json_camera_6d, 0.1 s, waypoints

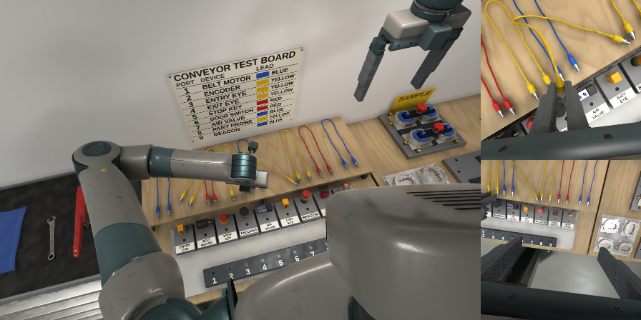R 332 -161 573, 6 55 84, 97 -22 7, 128. L 35 89 912, 11 26 96, 98 11 -15, 13. Base. Camera 1861, -6 -54 -84
{"right": {"position": [0.332, -0.161, 0.573], "rotation": [-0.227, -0.807, 0.545, 0.972, -0.223, 0.073], "gripper": 0.128}, "left": {"position": [0.035, 0.089, 0.912], "rotation": [0.143, -0.959, 0.243, 0.983, 0.110, -0.147], "gripper": 0.013}, "base": [0.000, 0.000, 0.000]}

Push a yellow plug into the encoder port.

{"right": {"position": [0.331, -0.161, 0.573], "rotation": [-0.227, -0.808, 0.544, 0.972, -0.224, 0.072], "gripper": 0.128}, "left": {"position": [0.019, 0.135, 0.904], "rotation": [0.212, -0.973, -0.094, 0.949, 0.228, -0.219], "gripper": 0.000}, "base": [0.000, 0.000, -0.001]}
